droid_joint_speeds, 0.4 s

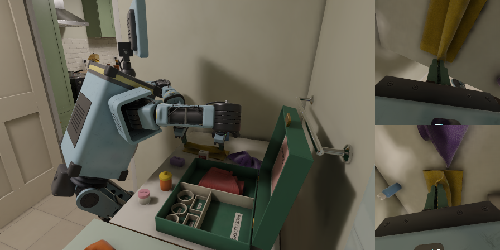R joints 129 60 -119 116 -102 50 117, 506 -256 855, 30 22 -93, -77 -52 -38, 4. L joints 118 -9 -103 100 -105 95 55, 385 -77 858, 31 21 -93, -76 -53 -38, 4. Torso joints 396. Base. Camera -236 -1012 1389, 53 77 -36, 82 -57 0

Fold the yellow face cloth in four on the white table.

[0.24, -0.32, 0.13, -0.31, 0.57, 0.44, -0.19, 0.95, 0.13, 0.33, 0.32, 0.05, 0.30, 0.00, -0.34, 0.95, -0.001, 0.000, 0.000, 0.000]
